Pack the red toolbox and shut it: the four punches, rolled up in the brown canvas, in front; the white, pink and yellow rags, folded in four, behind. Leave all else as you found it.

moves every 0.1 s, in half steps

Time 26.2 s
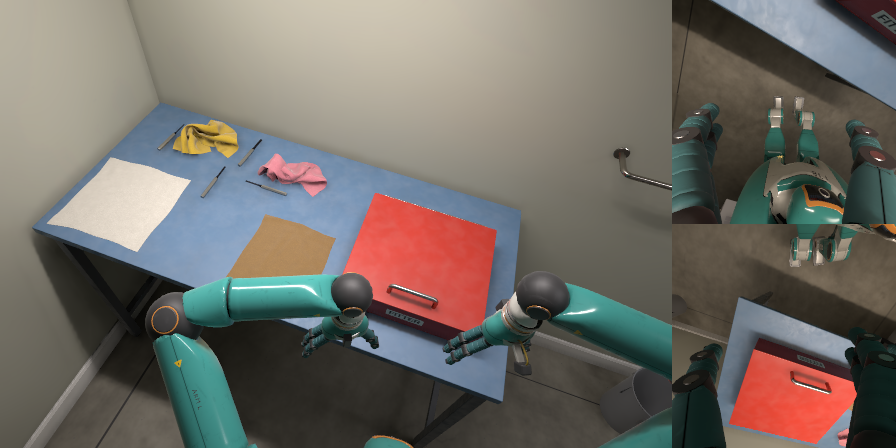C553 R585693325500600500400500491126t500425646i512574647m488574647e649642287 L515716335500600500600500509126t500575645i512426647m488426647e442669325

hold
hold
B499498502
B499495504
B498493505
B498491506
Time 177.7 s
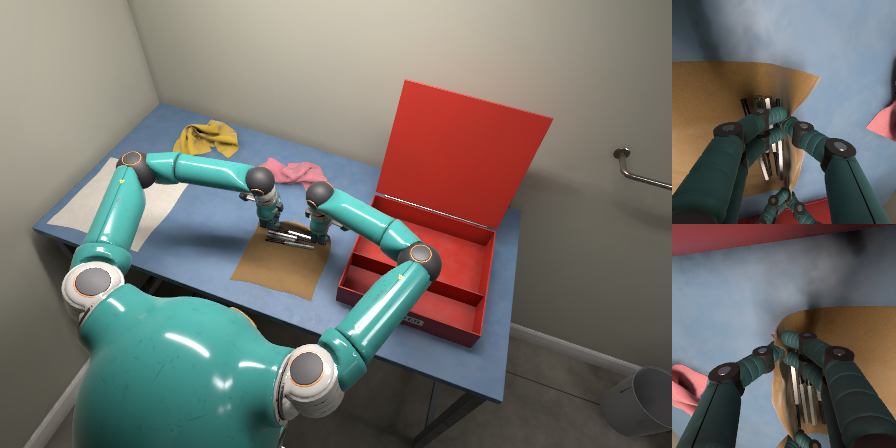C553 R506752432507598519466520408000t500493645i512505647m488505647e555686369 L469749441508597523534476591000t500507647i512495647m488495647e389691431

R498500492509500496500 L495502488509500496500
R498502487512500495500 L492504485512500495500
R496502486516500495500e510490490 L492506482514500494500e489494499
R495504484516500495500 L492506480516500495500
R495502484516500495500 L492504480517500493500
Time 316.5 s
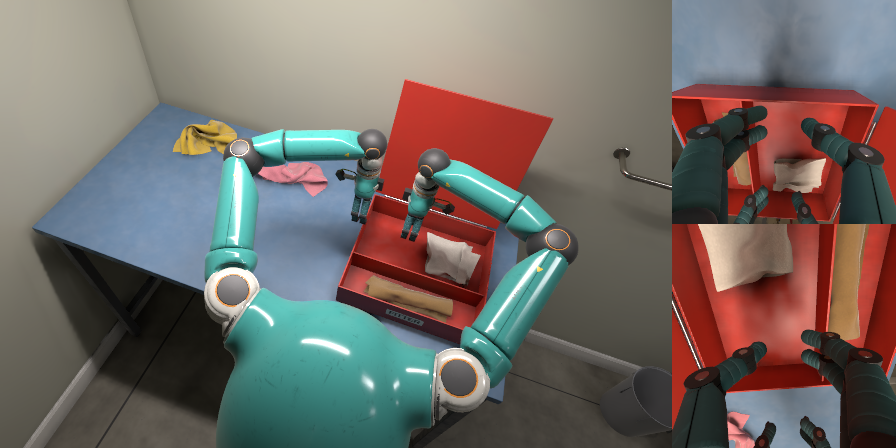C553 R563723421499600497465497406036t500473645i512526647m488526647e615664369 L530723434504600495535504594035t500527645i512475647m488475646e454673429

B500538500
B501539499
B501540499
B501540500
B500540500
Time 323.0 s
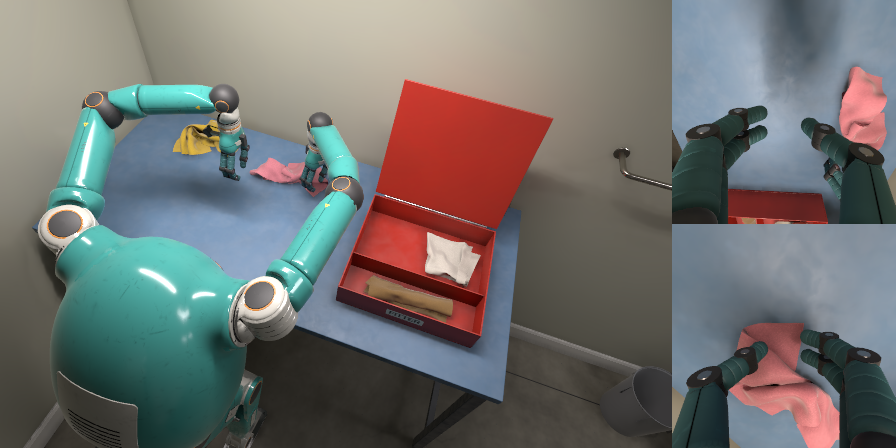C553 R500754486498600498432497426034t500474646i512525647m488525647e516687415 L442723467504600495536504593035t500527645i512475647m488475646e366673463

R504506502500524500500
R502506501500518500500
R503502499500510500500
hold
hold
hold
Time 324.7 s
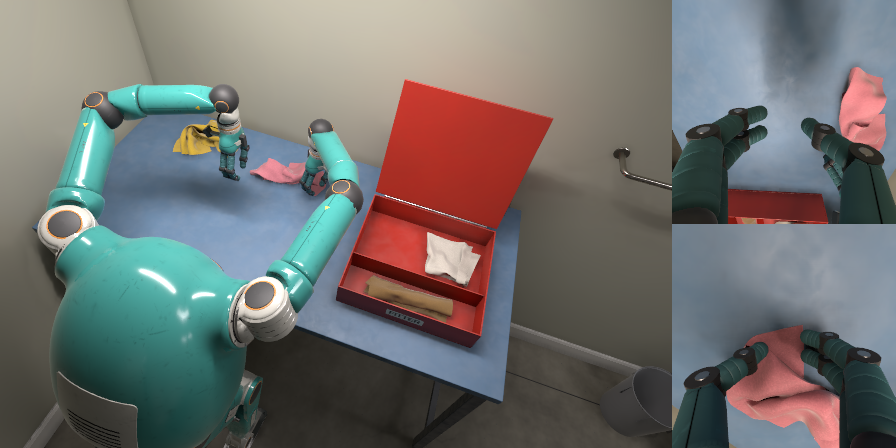C553 R500759487498600499425498434033t500475644i512525647m488525647e516690415 L442723467504600495536504593035t500527645i512475647m488475646e366673463

Rt500503501i500494500m500494500
Rt500503501i500494500m500494500
Rt500504501i500494500m500494500
Rt500504501i500494500m500494500
Rt500504501i500494500m500494500
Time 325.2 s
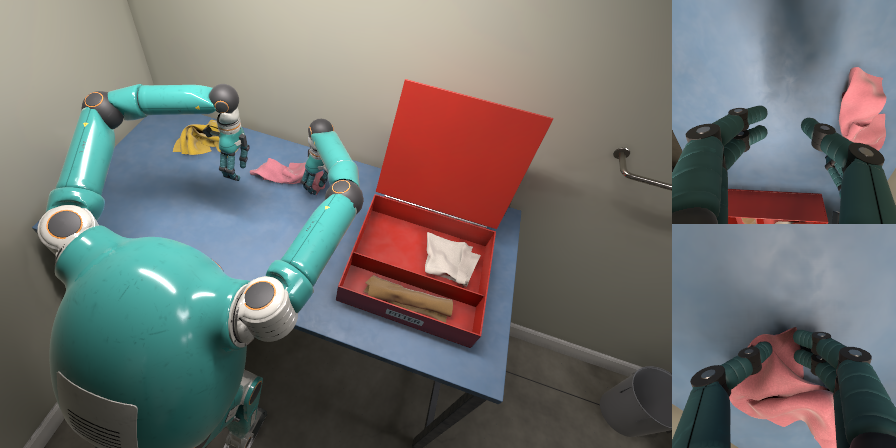C553 R501759487498600499425498434020t500480645i512517647m488517647e516690415 L442723467504600495536504593035t500527645i512475647m488475646e366673463

Rt500504500i500494499m500494499
Rt500504500i500494499m500494499
Rt500504501i500494500m500495500
Rt500503501i500495500m500495500
Rt500503501i500495500m500496500
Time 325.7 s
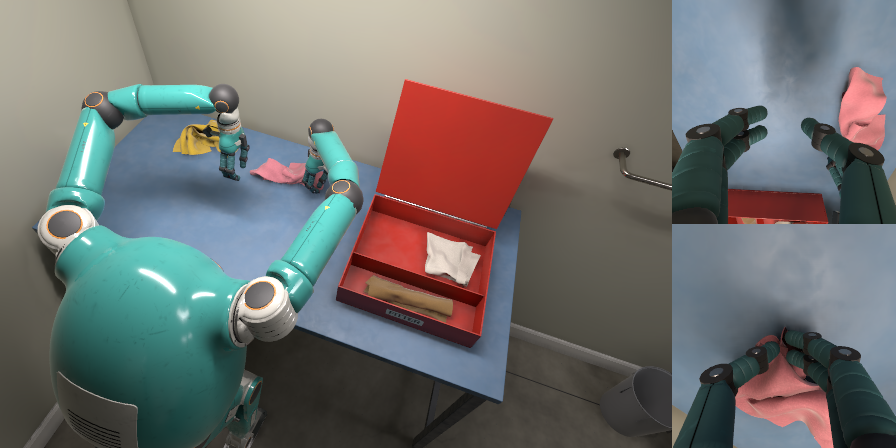C553 R501759487498600499425497434004t500488645i512509647m488509647e516690415 L442723467504600495536504593035t500527645i512475647m488475646e366673463

Rt500503501i500494500m500495500
Rt500504501i500494500m500495500
Rt500499500i500493499m500495500
Rt500501499i500496498
Rt500507497i500492496m500494497
Rt500514495i500489495m500490495
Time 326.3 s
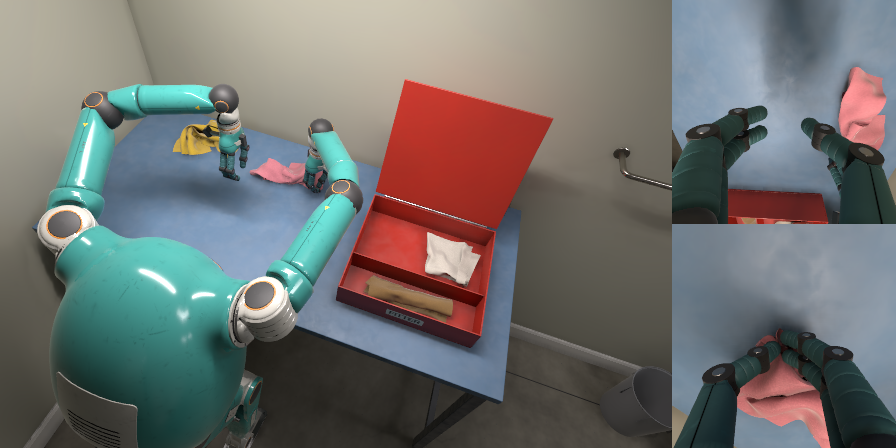C553 R500759487497600499425497434000t500489645i512503647m488505647e516690415 L442723467504600495536504593035t500527645i512475647m488475646e366673463

Rt500517493i500488494m500487493
hold
Rm500488494
Rt500512494
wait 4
R499500497
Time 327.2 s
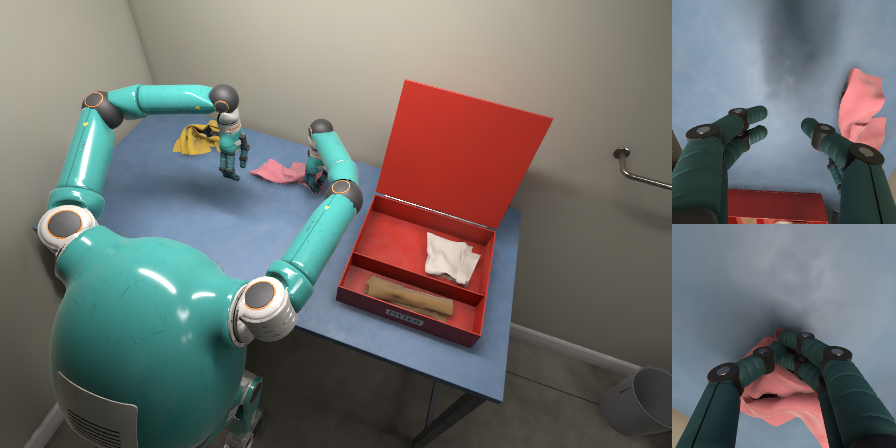C553 R500759487497600498425497434000t500494644i512503646m488499644e516691415 L442723467504600495536504593035t500527645i512475647m488475646e366673463

R497490496499498502500
R498478492500494500500
R497472485500492500500
R495476475500490500500e522472484
R494484469500488500500
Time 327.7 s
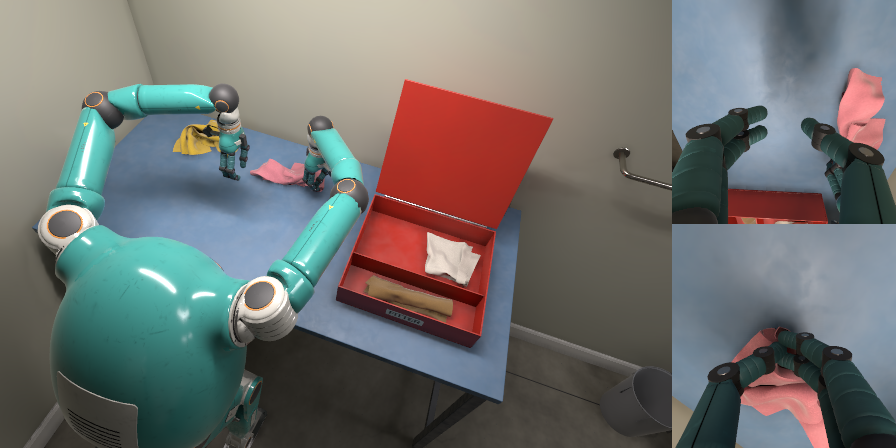C553 R499754484497600498429497430000t500494644i512502646m488499644e519686413 L442722467504600495536504593035t500527645i512475647m488475646e366673463

R496486466500488500500
R494488465499488502500
R494488465497486501500
R493490467498486499500
R494492474500490500500
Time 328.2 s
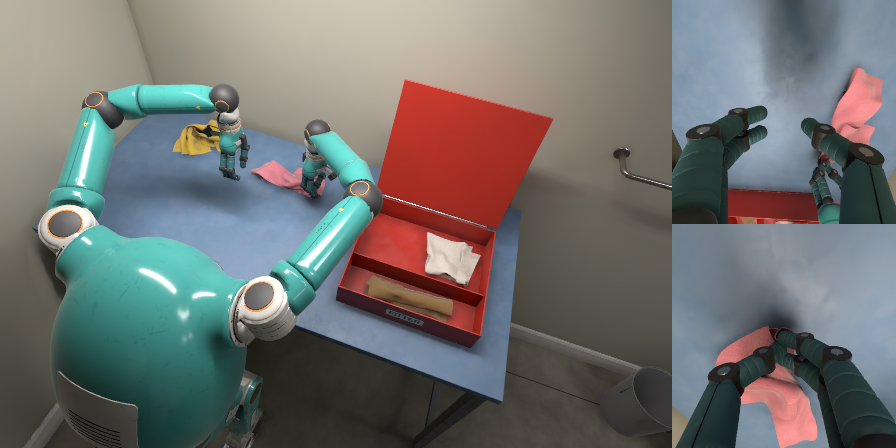C553 R498751474498600497438497422000t500494644i512502646m488499644e526682407 L442723467504600495536504593035t500527645i512475647m488475646e366673463

R498494483500494500500
R500498491
hold
hold
hold
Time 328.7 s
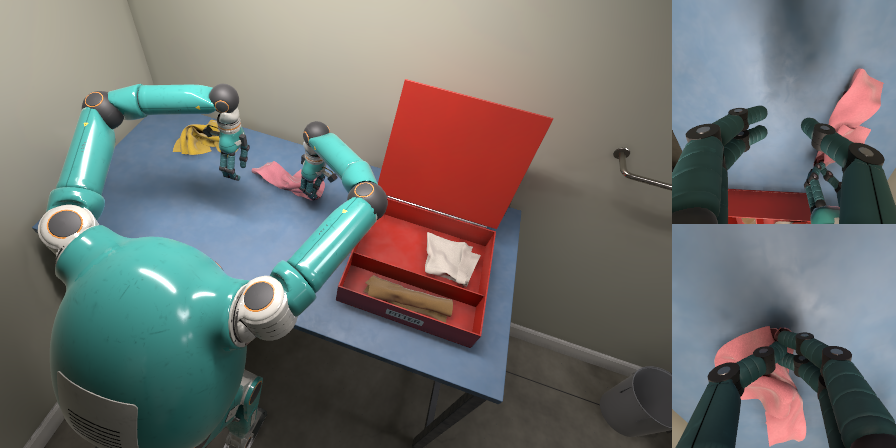C553 R497750472498600497440497420000t500494644i512502646m488499644e528681406 L442723467504600495536504593035t500527645i512475647m488475646e366673463

R494500481500494500500
R489500460500488500500
R487498443500484500500
R485498431499480502500
R480498426499478502500
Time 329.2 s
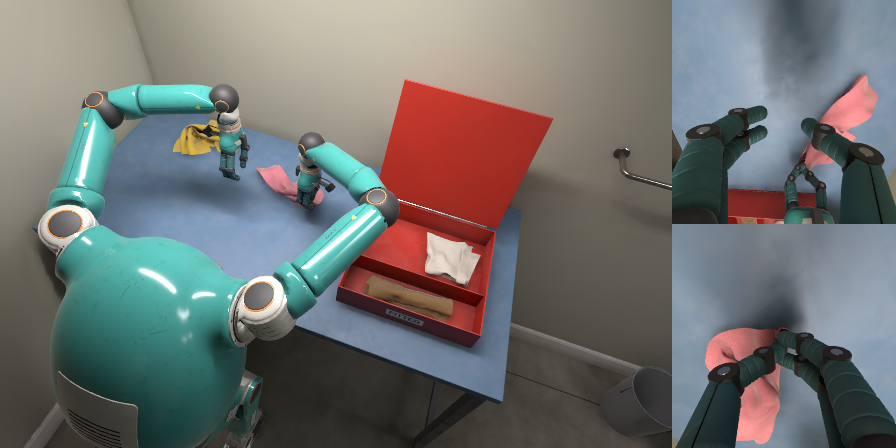C553 R494750458498600497451497413000t500494644i512502646m488499644e534679399 L442723467504600495536504593035t500527645i512475647m488475646e366673463

R480498426498478499500
R482498427498478499500
R482498427499478502500
R481500424499478502500e520486467
R483500425498480499500
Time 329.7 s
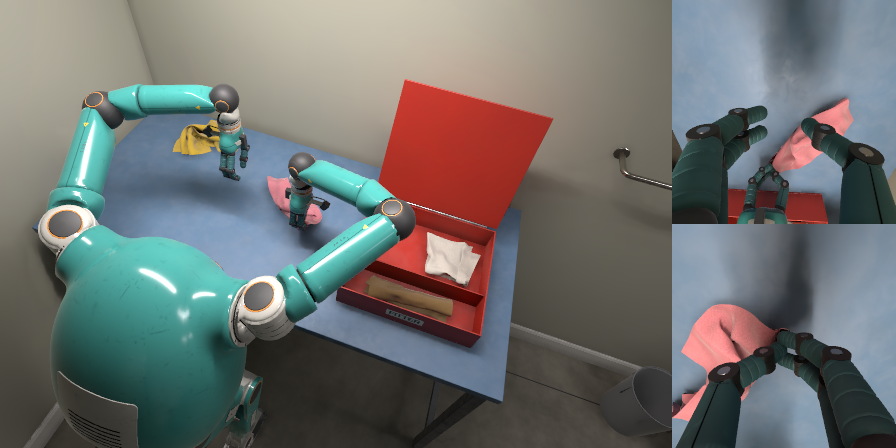C553 R489749438499600497470497405000t500495644i512501646m488499644e541676390 L442723467504600495536504593035t500527645i512475647m488475646e366673463

R482498427498480499500
R481498429497478501500
R483498434499480502500
R486500441500482500500
R490500451498486499500
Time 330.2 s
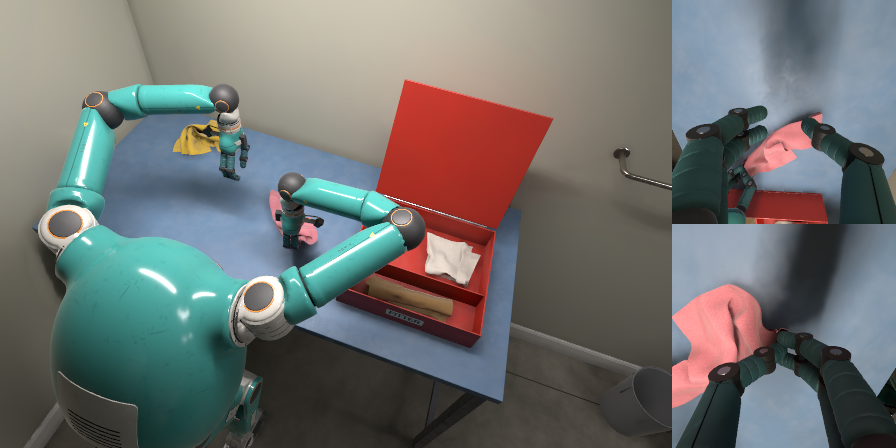C553 R484749420500600497488497401000t500495644i512501646m488499644e545674382 L442723467504600495536504593035t500527645i512475647m488475646e366673463

R492500464497490501500
R494500481i500490495
hold
hold
hold
hold
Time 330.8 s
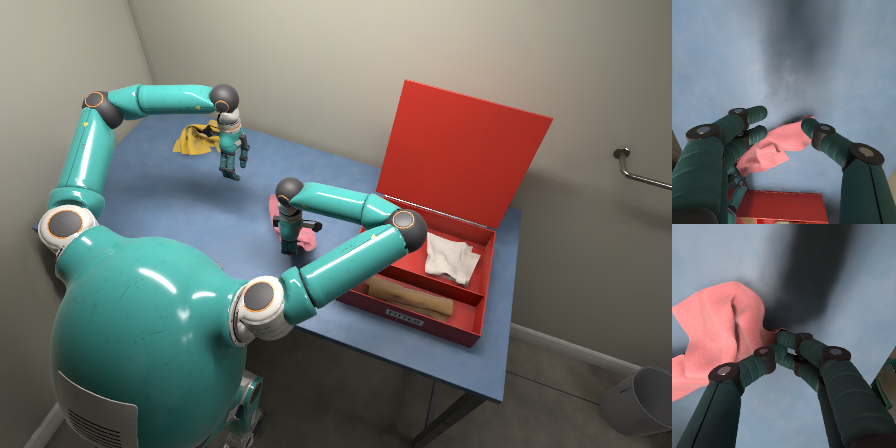C553 R483749417499600496491496400000t500495644i512501646m488499644e546674381 L442723467504600495536504593035t500527645i512475647m488475646e366673463

L518506492500502500500i500499500m500499500
L538512484502504501500
L558518476501506503500
L570522471501506503500
L575526470501506503500
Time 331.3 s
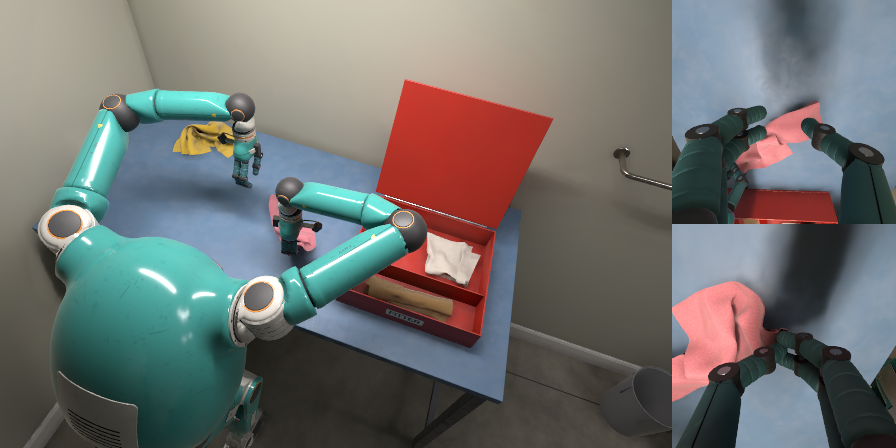C553 R483749417499600496491496400000t500495644i512501646m488499644e546674381 L453726462502600495539504592035t500527645i512474647m488474646e378674463

L573524469502506501500
L573524469502506501500
L572524471504508502500
L572526471503508504500
L571530470501506503500
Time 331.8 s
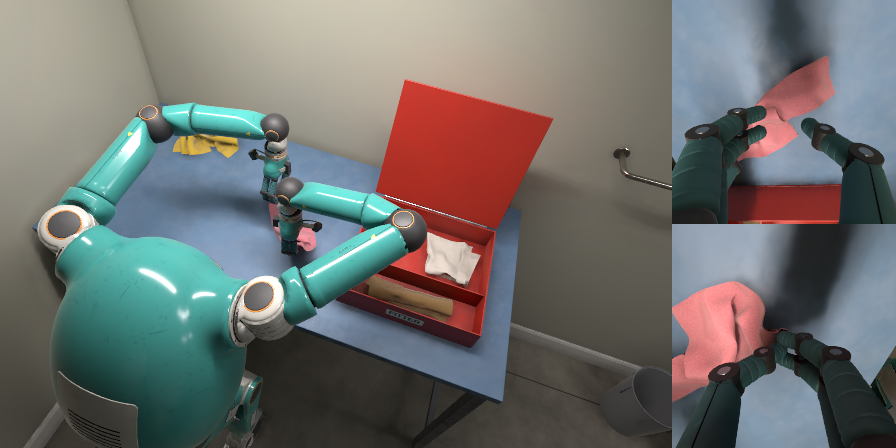C553 R483749417499600496491496400000t500495644i512501646m488499644e546674381 L473733454499600497545504589036t500527645i512474647m488474646e399678458

L566538470500506500500
L558546472501508498500
L550550474501508498500
L542546477501508498500
L533538481500506500500
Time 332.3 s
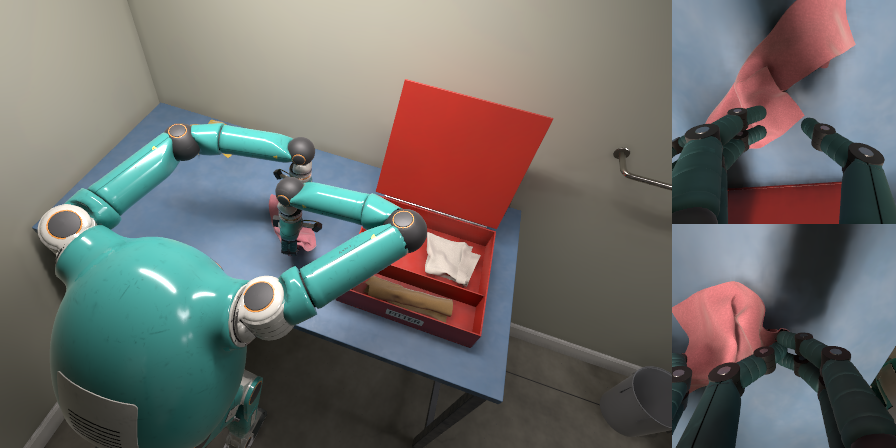C553 R483749417499600496491496400000t500495644i512501646m488499644e546674381 L488745447498600497551504586036t500527645i512474647m488474646e414685450

L525530486500504500500
L514516491
L504506497
hold
hold
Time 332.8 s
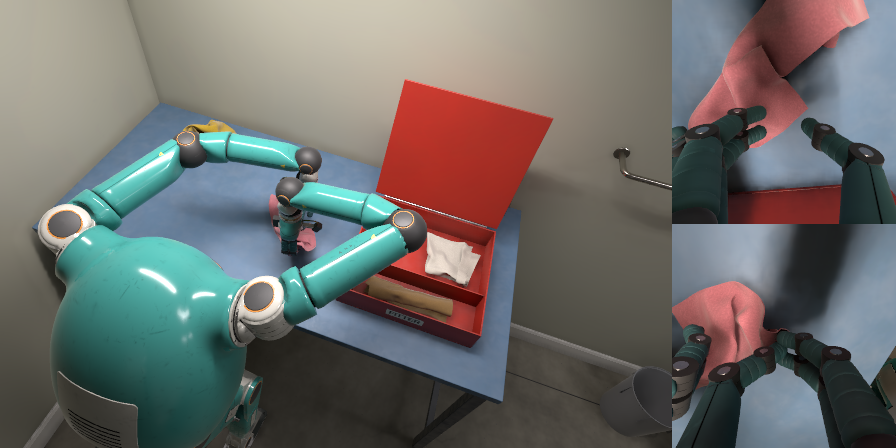C553 R483749417499600496491496400000t500495644i512501646m488499644e546674381 L491749445498600497553504585036t500527645i512474647m488474646e418687448

L500506500i500501500
L500512500t500496499i500504499m500503499
L500520500t500499500i500501500m500501500
L502524501t500495499i500504499m500504500
L502526501t500501501i500499501m500500501
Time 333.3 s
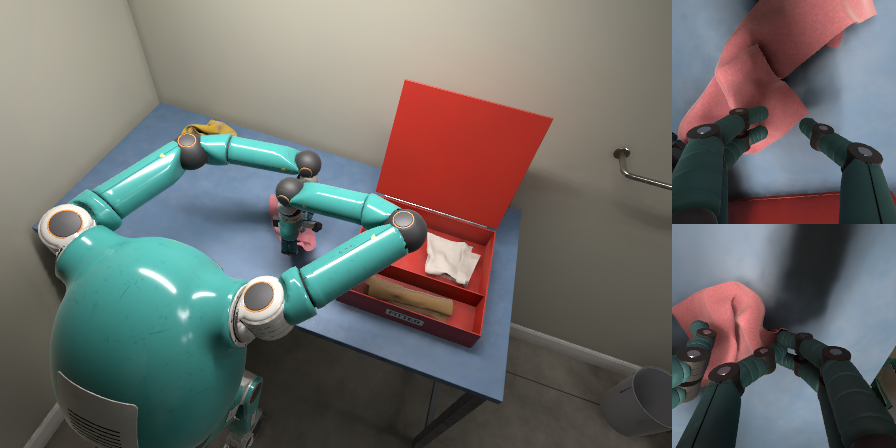C553 R483749417499600496491496400000t500495644i512501646m488499644e546674381 L492753445498600497553504585031t500524645i512476646m488476646e418689448

L500526500
L499526502i500499500
L501524503
L502520501
L501514498
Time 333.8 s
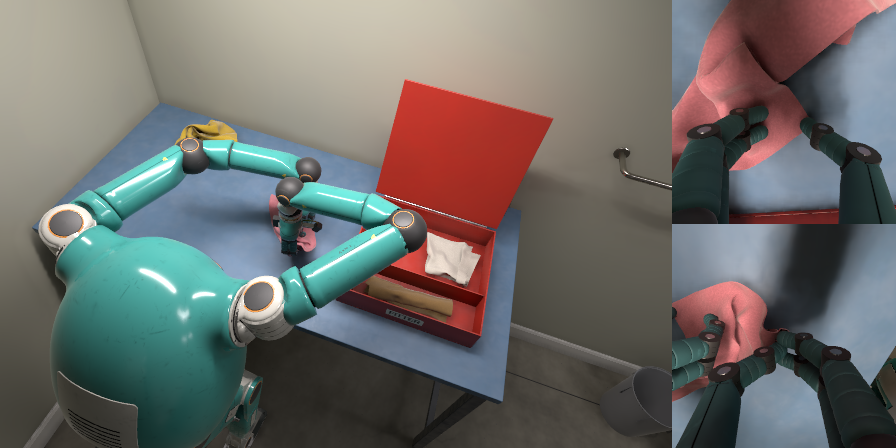C553 R483749417499600496491496400000t500495644i512501646m488499644e546674381 L492759446498600497553503585032t500525646i512476646m488476647e419693448

L500508500
hold
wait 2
Lt500496501i500504501m500505500
hold
Lt500496500i500505500m500506500
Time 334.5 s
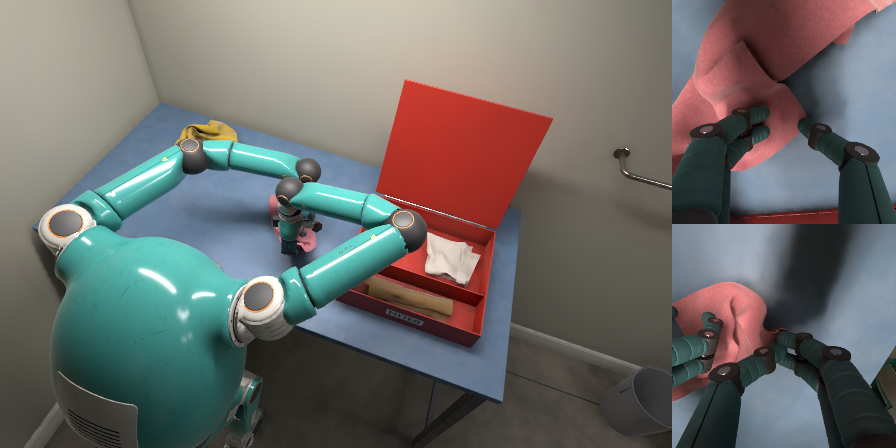C553 R483749417499600496491496400000t500495644i512501646m488499644e546674381 L492759446499600498553502585027t500523646i512478647m488479647e419693448

Lt500494500i500506500m500506500
L497508496i500506500m500505500
Lt500495500i500506500m500506500
Lt500495500i500506500m500506500
Lt500495500i500506500m500506500
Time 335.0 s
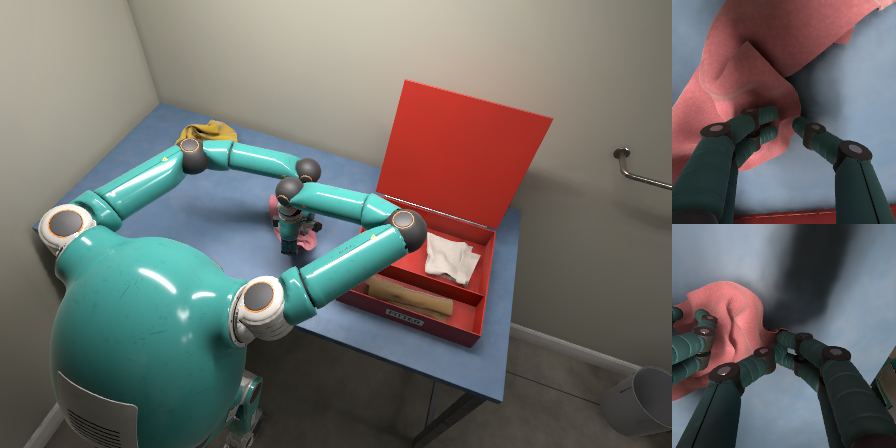C553 R483749417499600496491496400000t500495644i512501646m488499644e546674381 L492759446498600498553503585013t500517646i512486647m488487647e418693448

Lt500495500i500506500m500506500
Lt500495500i500506500m500506500
Lt500495500i500505500m500506500
Lt500495500i500505500m500506500
Lt500495500i500505500m500506500
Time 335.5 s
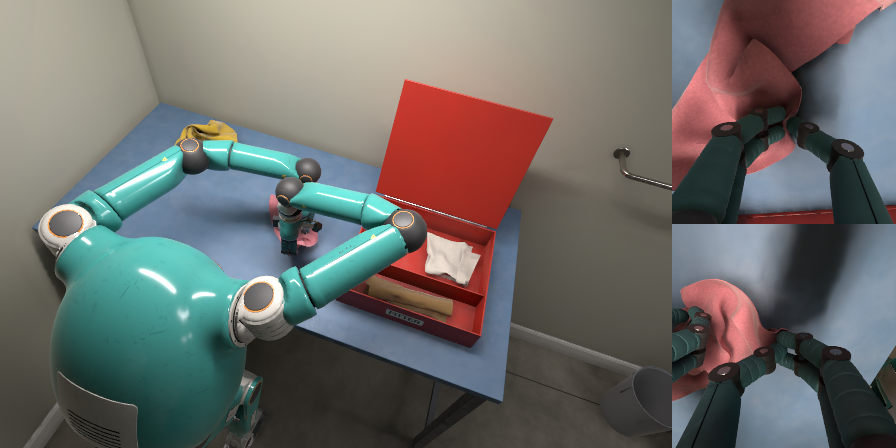C553 R483749417499600496491496400000t500495644i512501646m488499644e546674381 L492759446498600498553503585000t500511646i512494647m488495647e418693448

Lt500499499i500506499
Lt500493497i500506497m500506497
Lt500486494i500510495m500511495
Lt500481491i500513493m500513493
Li500513494
hold
Lt500482492
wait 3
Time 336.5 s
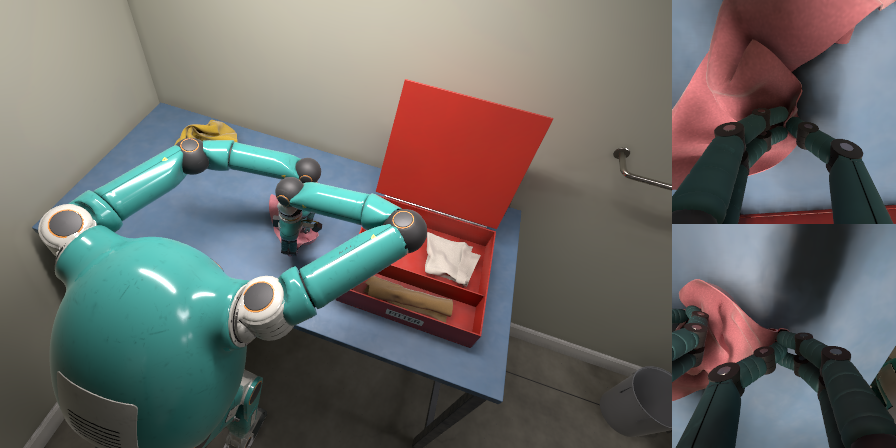C553 R483749417499600496491496400000t500495644i512501646m488499644e546674381 L492759446498600498553503585000t500511646i512496647m488497647e418693448

R500490500501496498500 L496492498
R500478500501492498500 L494472499
R497468501501488498500 L487450502
R496462503501484498500e493474496 L479442505500496500500
R494460503500482500500 L466444509500490500500m500506497
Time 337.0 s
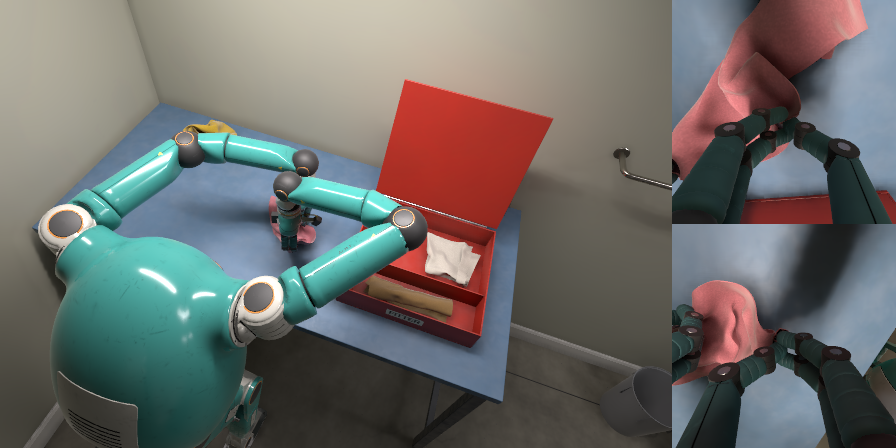C553 R483742417501600497500497400000t500495643i512501646m488499644e545670380 L489750446498600497552503585000t500508645i512496647m488503644e415687449

R494460503500480500500 L455450508498486499500
R492462502498480499500 L448460508498484499500
R492460502500480500500 L447458510500482500500
R492460502500478500500 L447458510499482502500
R492460502500478500500 L447458510499484502500
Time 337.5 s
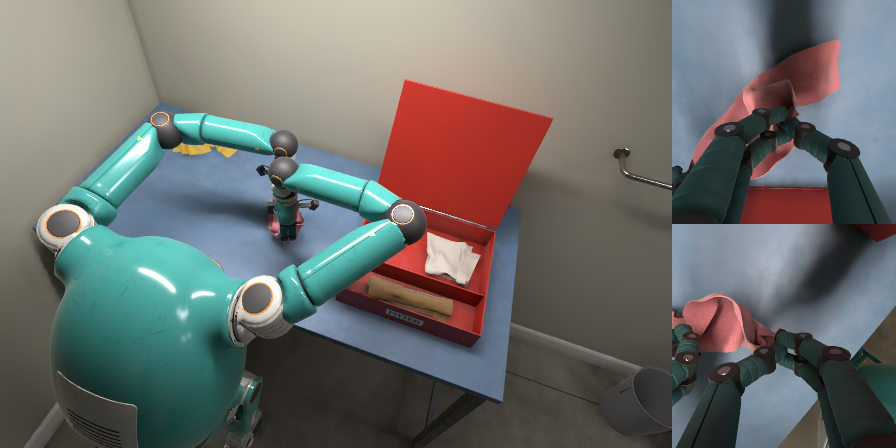C553 R481731418501600497519497402000t500495643i512501646m488499644e543666380 L476738449499600497538503592000t500507645i512496647m488503644e402679457

R491460504498480499500 L447458510499484502500
R491460504498480499500 L447458510499484502500
R494460503500480500500 L447458510500482500500
R494460503500480500500 L448460508500482500500
R492462502500480500500 L448460504499484502500
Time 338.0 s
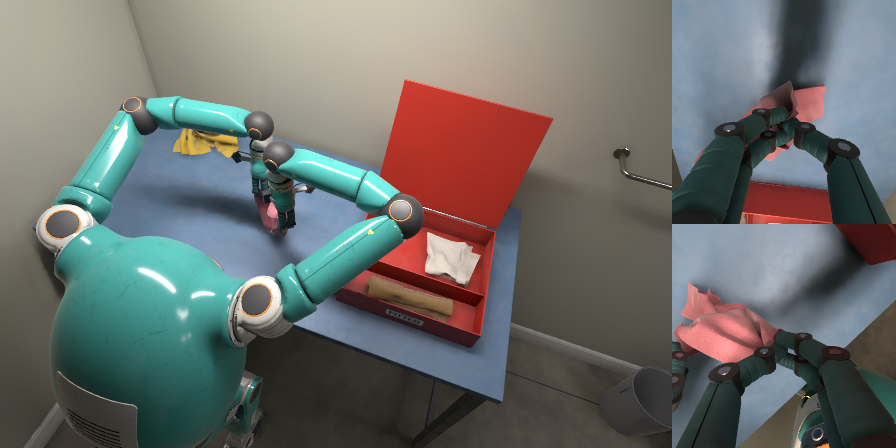C553 R479720419502600497538497407000t500495643i512500646m488499644e541662381 L461727451500600497523503597000t500507645i512496647m488503644e387672460

R491460504500480500500 L447458501499484502500
R491460504500482500500e486482504 L449456498500484500500
R491460504498482499500e486480504 L449458493500484500500
R492460502498480499500 L447458490499484502500t500486493
R492460502500480500500t500510495e494490503 L448456488499484502500e452468492
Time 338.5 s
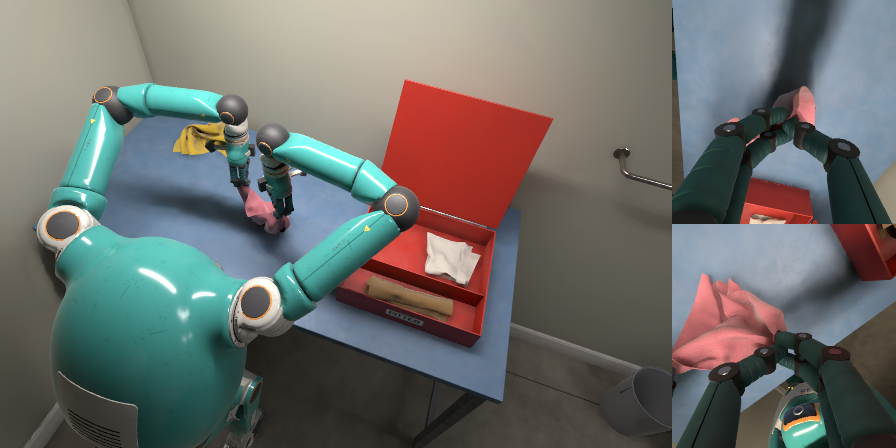C553 R476709420502600497554496416000t500495643i512500645m488499644e538658383 L447715450501600497508503600000t500507645i512496647m488503644e373666461

R491462504500482500500e488486505 L448458486499484502500
R491460504500482500500 L450458487499486502500
R491460504500482500500 L450458487500486500500
R493460505500482500500 L450458487500484500500
R494460503499482497500 L450456487499484502500
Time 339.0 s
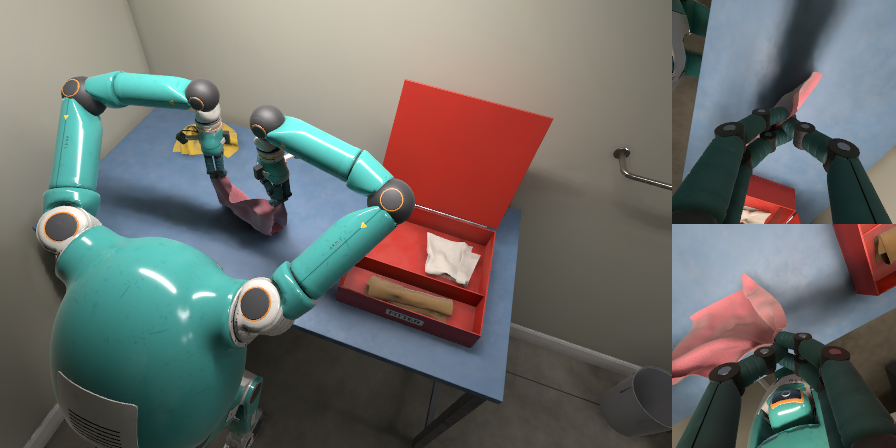C553 R474698421502600498568497427000t500496643i512500645m488499644e535654384 L433703446501600497493503600000t500507645i512496647m488503644e360659458

R494460503501482498500 L455454487499484502500
R494460503500484500500 L459448487500486500500
R494460503500484500500 L464446487500486500500
R494462503500484500500 L470446488499486502500
R496468503500486500500e487478495 L475452491499488502500
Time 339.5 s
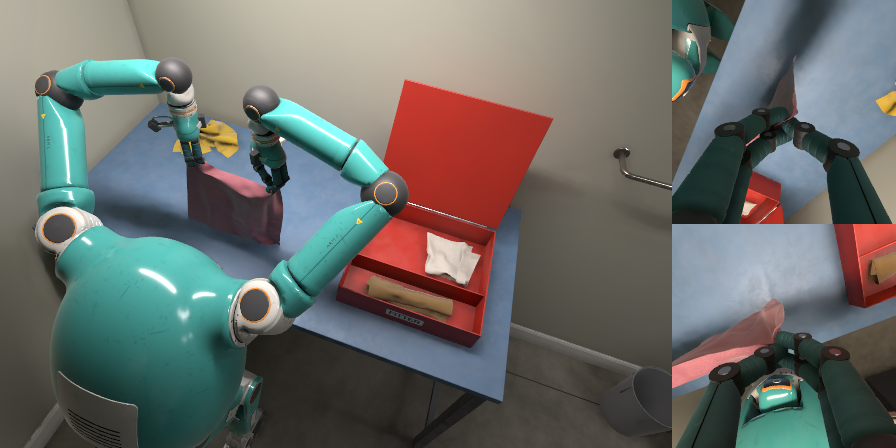C553 R472687422503600499579497438000t500496643i512500645m488499644e531651386 L423689443501600497479503598000t500507645i512496647m488503644e351653453

R496474503498490499500e489472487 L483462493499490502500
R497480501500492500500e490480493 L488470493500494500500
R497490501e495492497 L492484498500496500500
hold
hold
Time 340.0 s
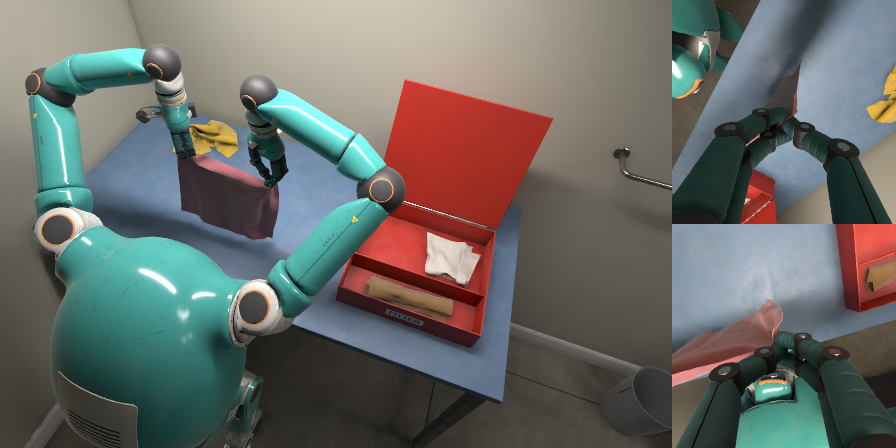C553 R472683422503600499582496443000t500496643i512500645m488499644e529647384 L419683442501600497474504596000t500507645i512496647m488503644e349651451

hold
hold
hold
L502502501
L503502499
